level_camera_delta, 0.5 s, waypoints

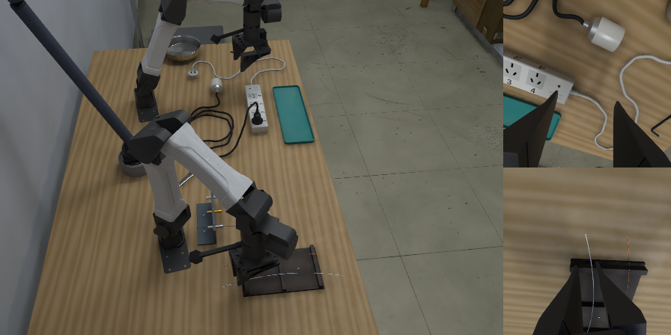R -33 980 571, 3 100 0, -35 1 94, 24. L -45 918 1379, -2 100 -2, -31 1 95, 75. Camera 1028, 0 72 69, 100 0 0

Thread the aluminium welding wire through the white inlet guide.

R498524506501505501500
